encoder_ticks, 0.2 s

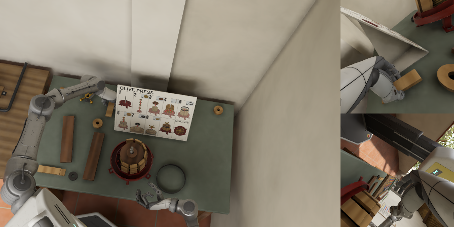R joints 21 65 -46 112 -39 59 -8, 421 -125 223, 36 92 -17, -93 33 -17, 43, tips 14 21 134, 26 80 135, 7 80 135, -11 43 72. L joints 64 49 -81 53 130 -46 -69, 738 340 20, 0 0 -100, -45 89 0, 32, tips 14 -26 135, 26 -73 136, 7 -74 136, -11 -43 71. Torso joints 762. Base. Camera 110 -270 1769, 41 16 -90, 56 -82 11
2288,2790,1526,3324,1599,2722,1955,43,14,21,134,26,80,135,7,80,135,-11,43,72,2774,2601,1121,2649,3533,1525,1264,32,14,-26,135,26,-73,136,7,-74,136,-11,-43,71,762,0,0,2048

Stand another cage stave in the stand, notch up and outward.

2436,2778,1439,3359,1576,2641,2232,44,13,20,134,26,80,135,7,80,135,-11,43,72,2792,2652,1110,2725,3525,1536,1302,16,16,-46,129,24,-68,133,7,-66,132,-11,-43,69,762,0,0,2048
